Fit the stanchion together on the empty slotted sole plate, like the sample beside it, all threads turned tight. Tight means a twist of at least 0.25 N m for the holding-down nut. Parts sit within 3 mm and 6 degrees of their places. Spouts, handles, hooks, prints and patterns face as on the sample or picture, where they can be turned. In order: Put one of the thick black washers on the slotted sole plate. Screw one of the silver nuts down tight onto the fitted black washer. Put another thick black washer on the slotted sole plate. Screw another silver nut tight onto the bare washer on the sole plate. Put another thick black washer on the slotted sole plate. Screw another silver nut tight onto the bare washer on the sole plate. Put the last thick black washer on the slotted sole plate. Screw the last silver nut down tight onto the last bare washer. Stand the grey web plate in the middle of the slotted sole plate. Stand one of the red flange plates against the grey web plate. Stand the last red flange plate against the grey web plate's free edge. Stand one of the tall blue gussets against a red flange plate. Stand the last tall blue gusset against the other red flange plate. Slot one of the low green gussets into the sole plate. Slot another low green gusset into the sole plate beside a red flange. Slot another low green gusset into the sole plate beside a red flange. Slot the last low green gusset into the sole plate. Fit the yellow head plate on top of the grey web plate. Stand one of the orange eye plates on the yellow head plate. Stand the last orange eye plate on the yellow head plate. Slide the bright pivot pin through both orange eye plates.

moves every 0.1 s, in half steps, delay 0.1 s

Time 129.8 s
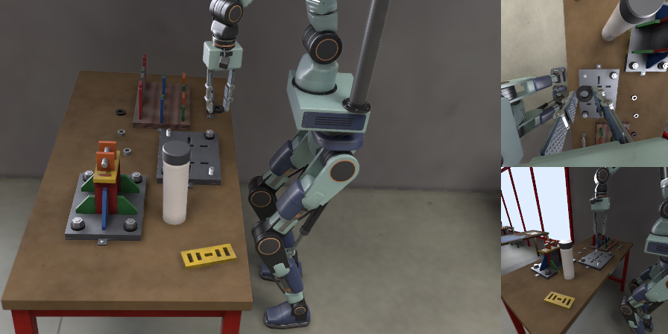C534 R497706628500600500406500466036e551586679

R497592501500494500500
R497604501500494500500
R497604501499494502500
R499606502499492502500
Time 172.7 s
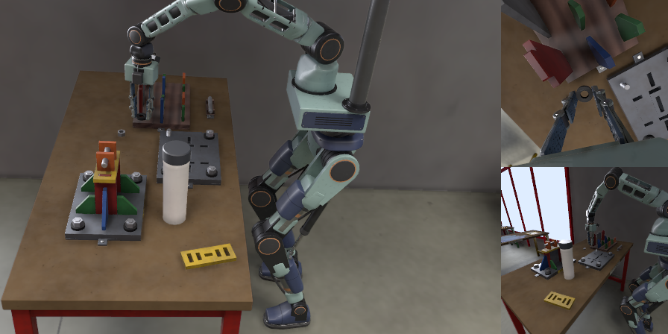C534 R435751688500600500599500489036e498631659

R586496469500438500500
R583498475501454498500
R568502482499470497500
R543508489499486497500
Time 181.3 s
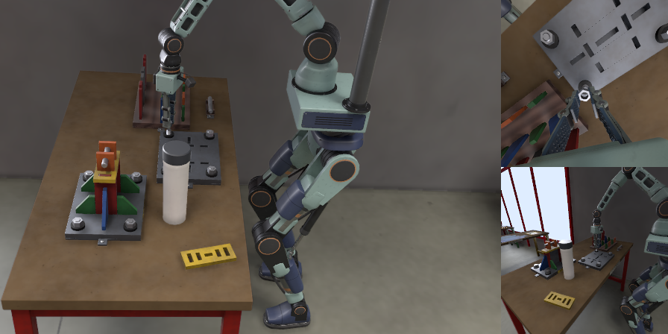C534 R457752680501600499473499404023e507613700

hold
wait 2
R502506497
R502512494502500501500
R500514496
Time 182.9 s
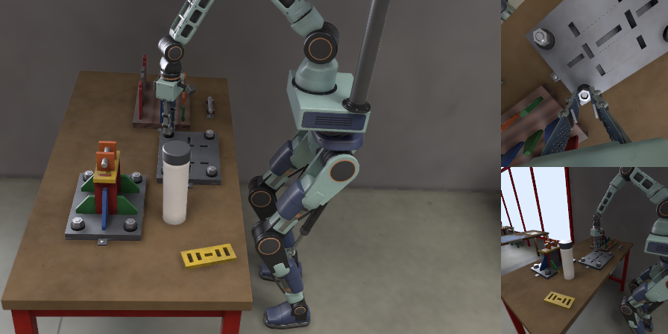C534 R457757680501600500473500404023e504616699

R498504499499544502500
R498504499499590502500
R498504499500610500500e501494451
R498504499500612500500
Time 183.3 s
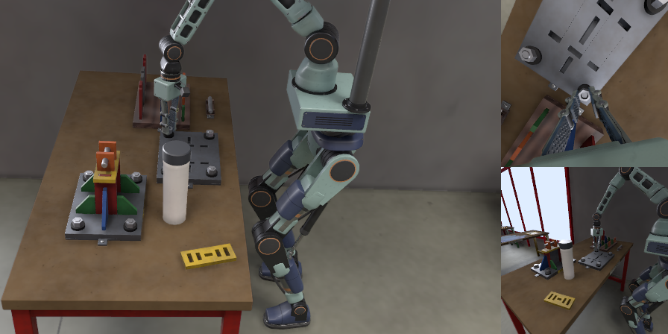C534 R457757680501600500436500423023e504615696

R498504499500612500500
R500504500500612500500
R501504498500612500500
R501504498500612500500
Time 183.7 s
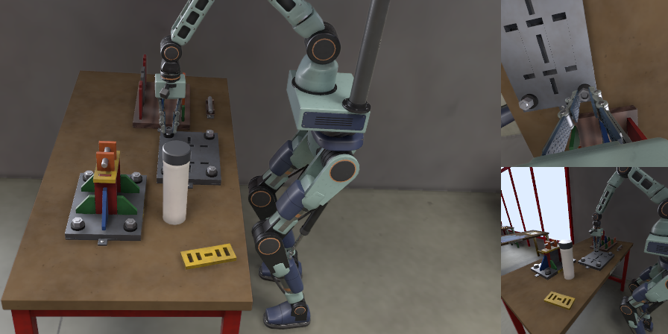C534 R457758680501600500400501495023e505614686

R501504498500610500500
R501504498500610500500
R501504498500612500500e503504454
R502502497499612502500
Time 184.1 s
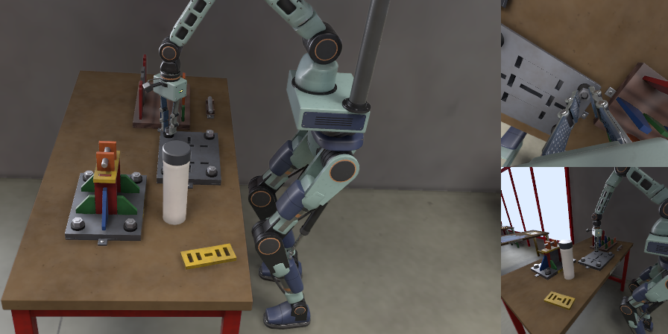C534 R457758680501600500428501570023e505614678

R502502497500612500500
R502502497500612500500
R502502497499610502500e503510454
R502502497497610501500
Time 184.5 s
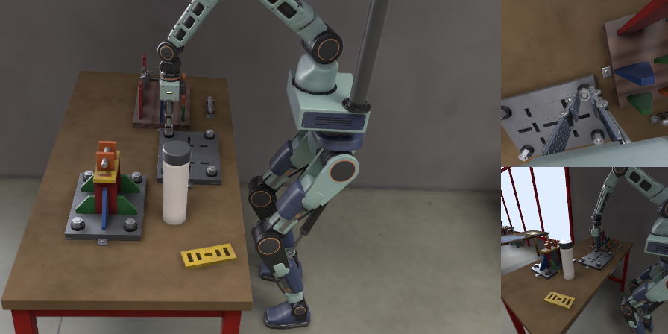C534 R457758680501600500502500600023e506616669

R503502495500612500500
R503502495500610500500
R503502495497612501500
R503502495498612499500
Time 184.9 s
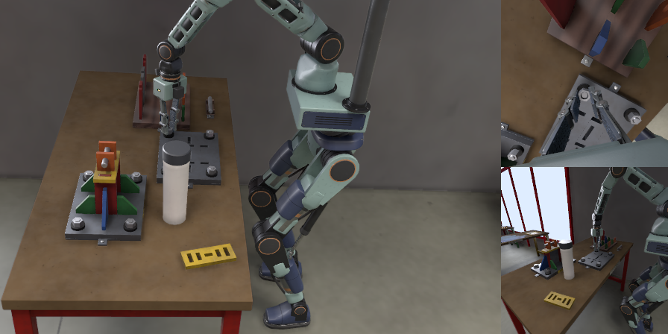C534 R457758680500600500575500567023e507618659

R503502495498612499500
R504502493498612499500e509524453
R504502493498610499500
R504502493500610500500
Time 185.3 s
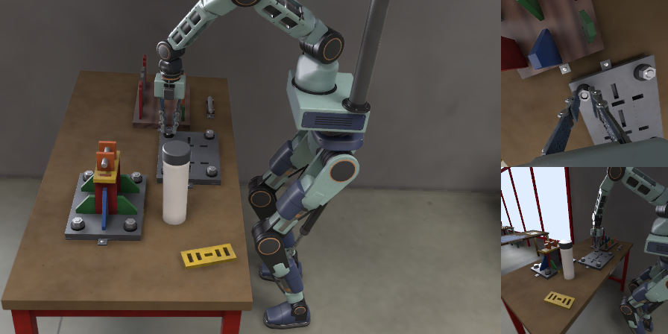C534 R457758680500600500599500490023e508623650

R504502493498610499500
R504502493497610501500
R504502493500610500500
R504502493498604499500e507526464
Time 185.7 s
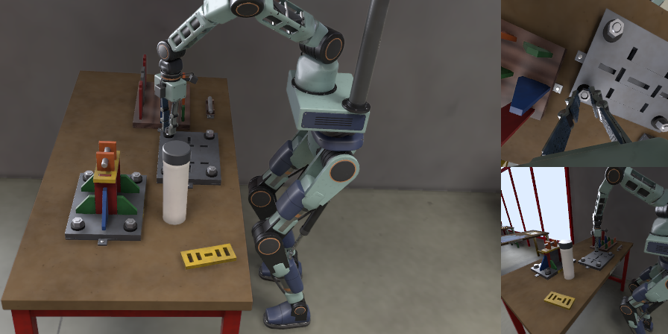C534 R457758680500600500561500421023e509628643

R503502492498568499500
hold
hold
hold
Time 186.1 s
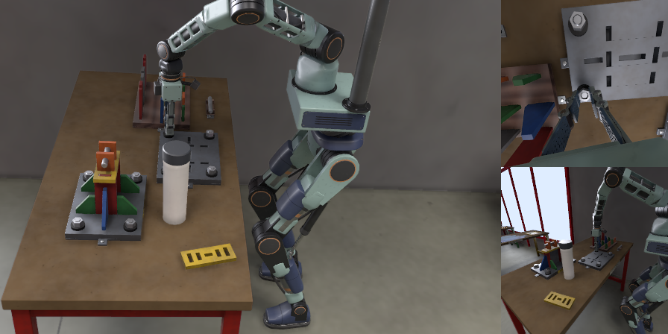C534 R457758680500600500525500403023e510631638

R504502493498500499521
hold
hold
hold
hold
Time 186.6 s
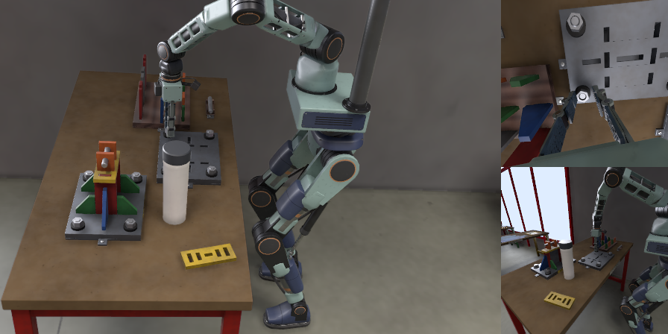C534 R457758679501600500525500403044e510631638

hold
R500500500500476500500
R500500500501434503500
R499498502501404503500
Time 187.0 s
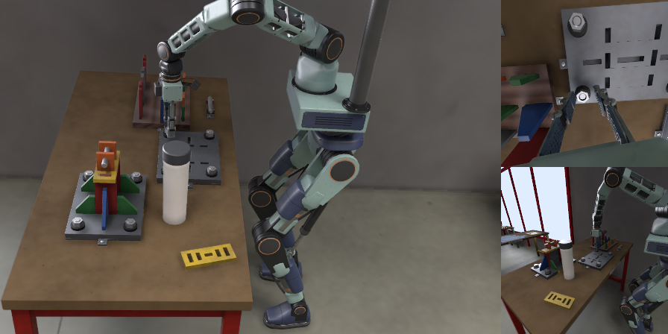C534 R458758679501600499532499405044e510631638

R500498500500394500500
R498500499500392500500e494480532
R498500499500392500500
R500498500500394500500
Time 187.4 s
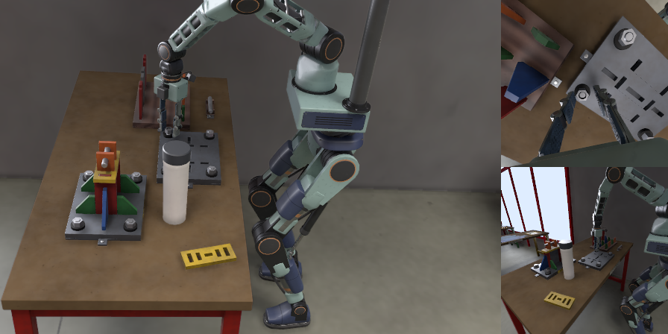C534 R457758679500600500588500453044e509625645

R499498502500392500500
R499500502500392500500
R500500500500394500500
R500500500500394500500e496484536
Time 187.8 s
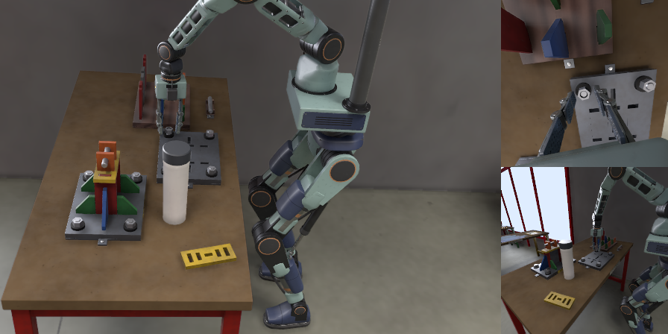C534 R457758679500600500595500531044e508621654

R502500501500392500500
R499500502500394500500
R500498500500394500500
R500498500499394502500
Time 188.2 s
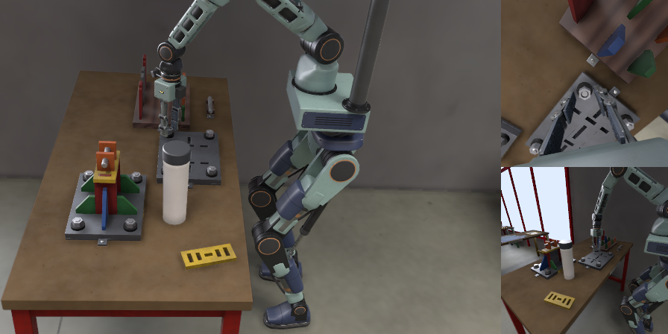C534 R457758679501600500543500590044e507617662

R502500501500392500500
R499500502500392500500e496494536
R498500499500394500500
R500500500500394500500
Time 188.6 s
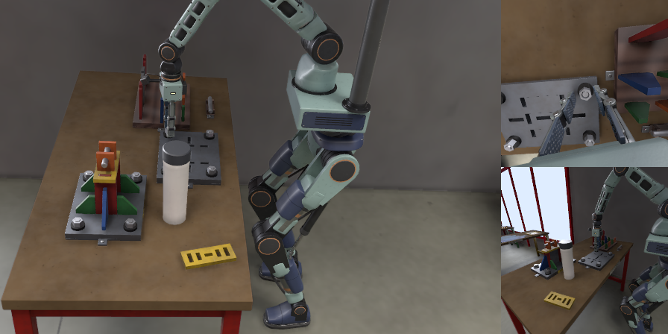C534 R457758679500600499465501594044e506615671

R499500502500392500500
R500500500500394500500
R500500500500392500500
R502500501500394500500
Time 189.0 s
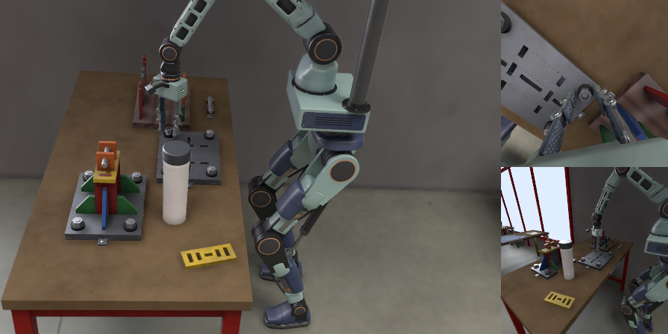C534 R457758679501600500408501540044e505614680

R502500501500394500500
R500500500500394500500
R500500500500394500500e498500532
R499500502499418502500
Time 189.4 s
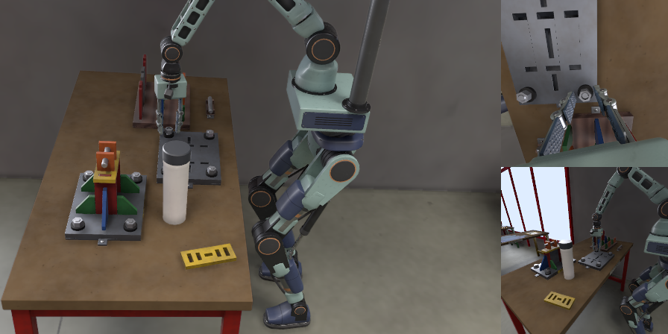C534 R457758679501600500408501461044e505614689

R500500500500462500500
R500500500500490500500
hold
R502500501500502500469
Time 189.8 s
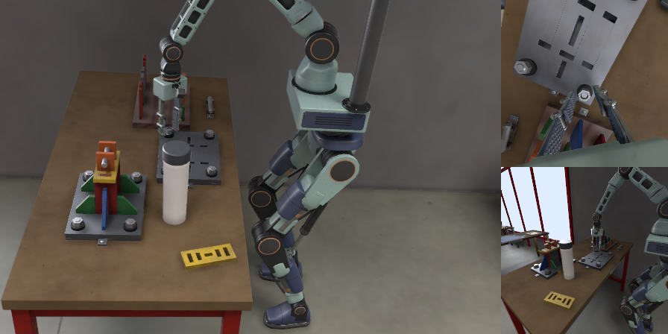C534 R457758679500600500429500429044e504615692

hold
hold
hold
hold
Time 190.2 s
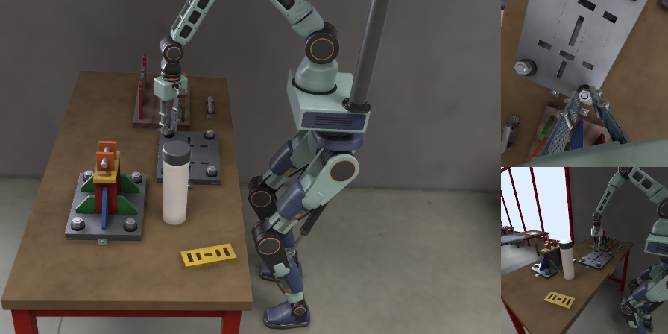C534 R457758679500600500429500430023e505614692

hold
hold
hold
R500500500500524500500
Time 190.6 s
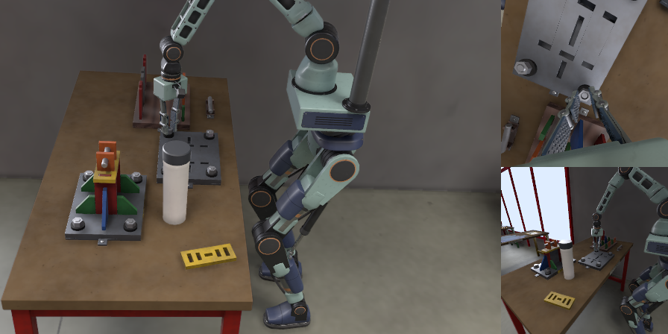C534 R457758679500600500429500430023e504614692

R500500500500566500500
R500500500500596500500
R500500500500606500500
R501500498500606500500
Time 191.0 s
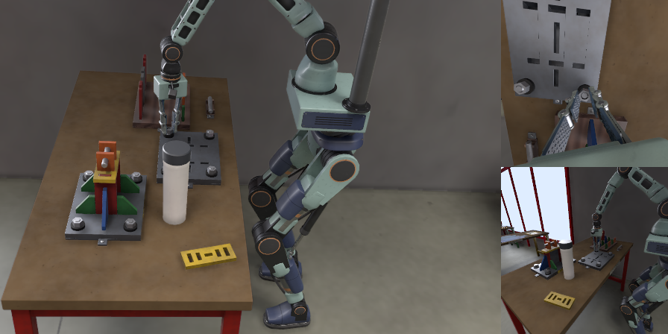C534 R457758679500600500406500466023e505614687

R501500498500608500500
R503500499498608499500
R503500499498606499500e505502458
R504500498499606502500
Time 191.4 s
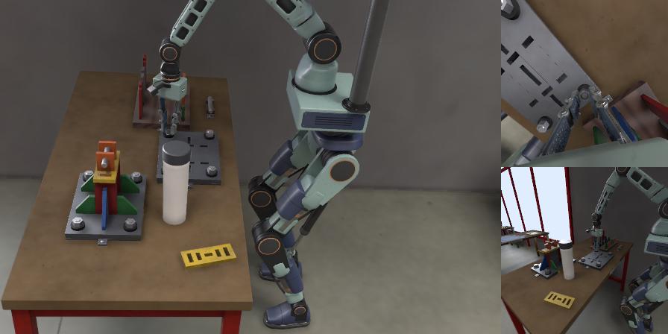C534 R457758680501600500410501544023e505614679

R504500498500606500500
R504500498498608499500
R505500496497608501500
R505500496497606501500
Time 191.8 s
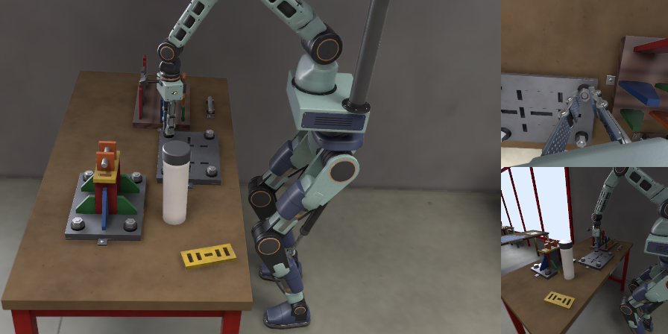C534 R457758680501600500470500595023e506616670

R505500496498608499500
R506500494498608499500
R506500494498606499500
R504500493498606499500e506514454
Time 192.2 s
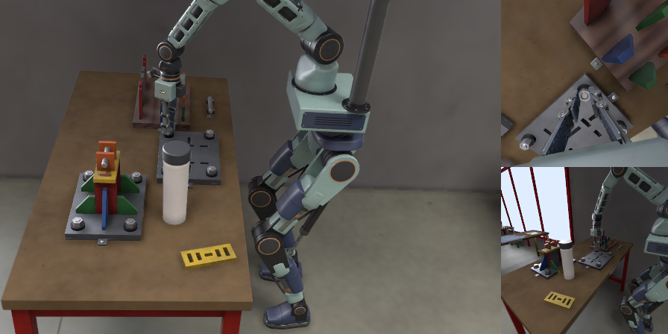C534 R457758680500600500548500588023e507618662

R504500493497606501500e506516454
R505500492497608501500e508518458
R505500492497608501500e508518462
R504500490497608501500e507518464
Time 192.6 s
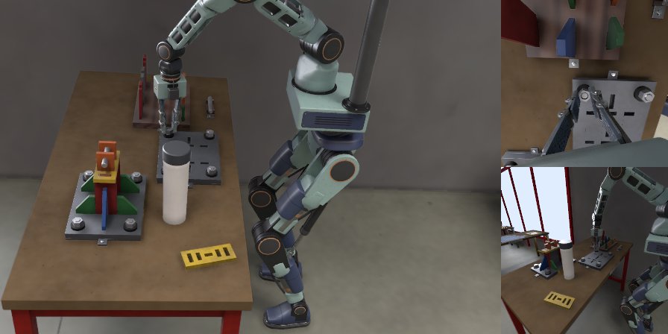C534 R457758680500600500596500527023e508622652

R504500490497606501500
R504500490497608501500
R504500490497606501500
R504500490499608502500
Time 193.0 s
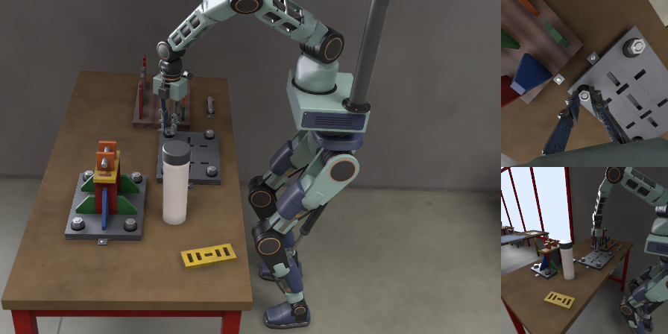C534 R457758681500600500586500449023e509626644

R503500492500606500500
R503500492497584501500e507520474
R503500492499540502500e505512484
R503500492500510500500
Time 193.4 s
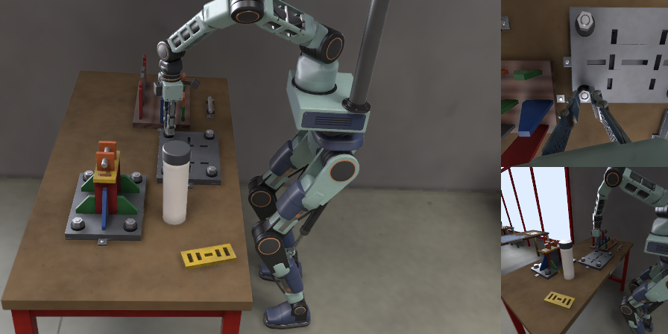C534 R457758680500600500529500404023e510631638

hold
hold
R503500492500498500521
hold
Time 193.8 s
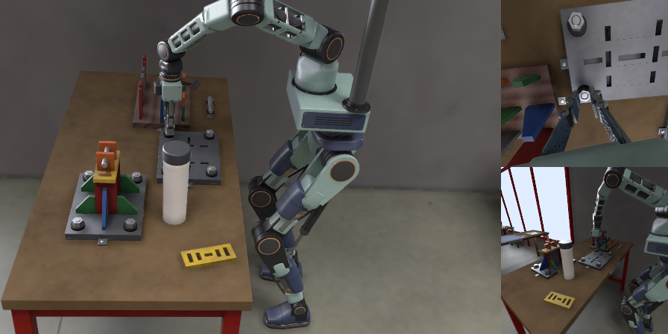C534 R457758680500600500523500403023e510632638

R502500494
hold
hold
hold
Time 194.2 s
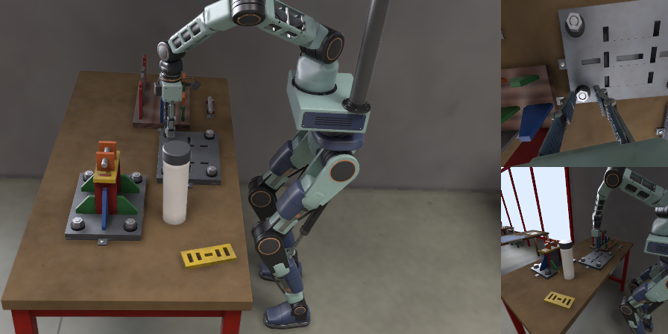C534 R457758679500600500524500403044e511632637

R500500500500476500500
R500500500500432500500
R499500502500402500500
R499500502500394500500
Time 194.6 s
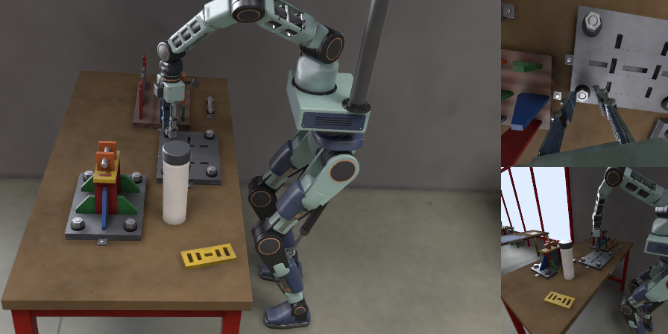C534 R457758679500600500554500416044e510630639

R500500500499392502500e493476533
R500500500499392502500
R500500500500392500500
R499498502500392500500
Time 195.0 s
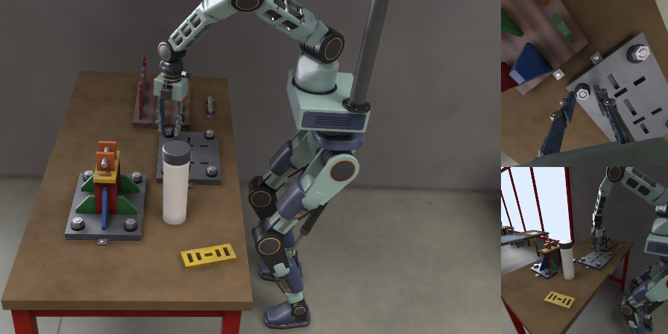C534 R457758679500600499598500481044e509624647

R500498500500394500500
R502500501500394500500
R500500500500394500500
R499500502500394500500e497488534
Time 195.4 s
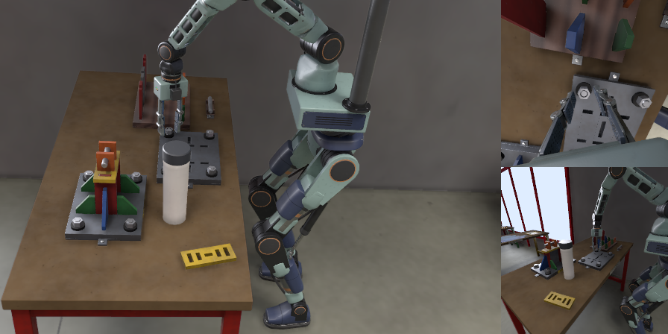C534 R458758679500600499582500557044e507620656

R499500502500394500500
R500500500500394500500
R500498500501392503500
R500500500500392500500
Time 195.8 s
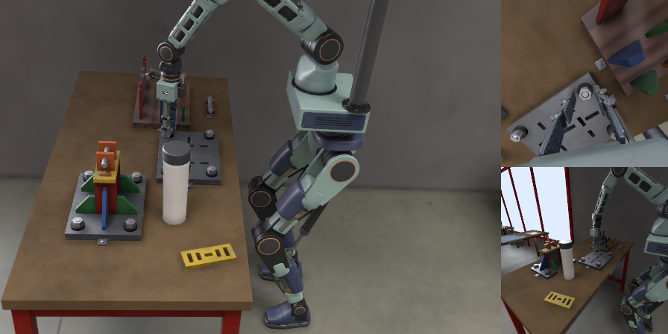C534 R457758679500600499515501599044e507617664

R500500500500394500500
R499500502500394500500
R502500501500392500500
R500500500500394500500
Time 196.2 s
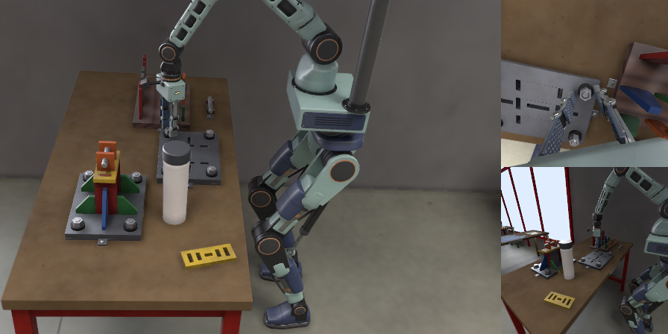C534 R457758680500600499439501580044e506615673

R500500500500392500500e497496534
R500500500502394501500
R500500500502394501500
R499500502500394500500
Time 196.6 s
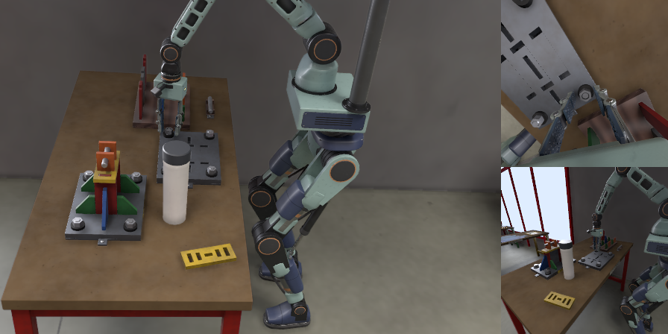C534 R458758679500600500401500511044e505614681

R499500502500394500500
R500500500500394500500
R500500500500418500500
R500500500500460500500
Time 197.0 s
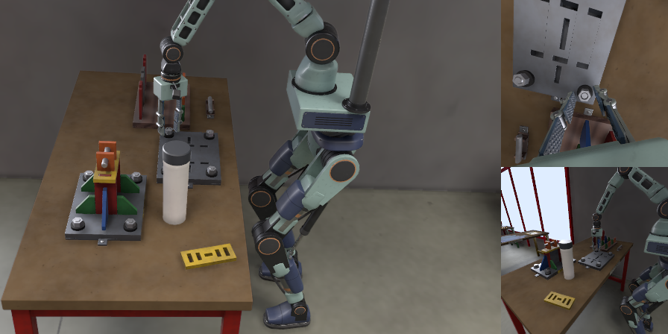C534 R457758679500600500422500438044e505614690

hold
hold
R500500500500500500469
hold
hold
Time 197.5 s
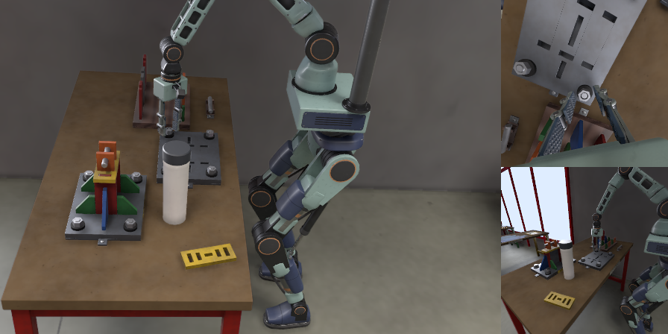C534 R457758679500600500429500430044e504615692

hold
hold
hold
hold
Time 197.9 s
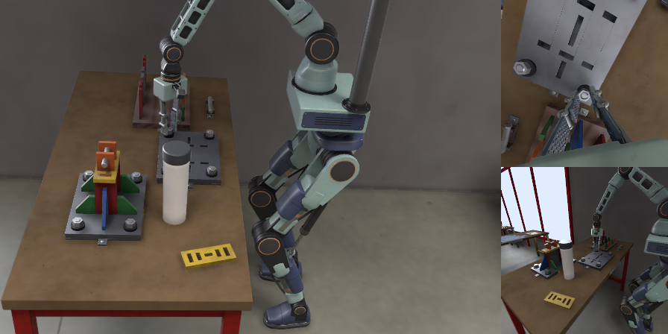C534 R457758679500600500428500430023e504615692

hold
R500500500
hold
R500500500500524500500
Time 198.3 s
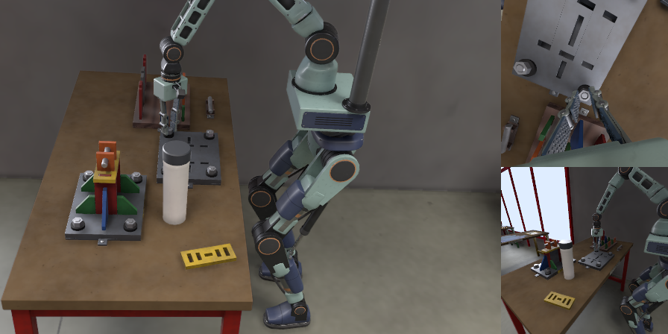C534 R457758679500600500428500430023e504615692

R500500500498568499500
R500500500498596499500e501496461
R501500498500606500500
R501500498500608500500
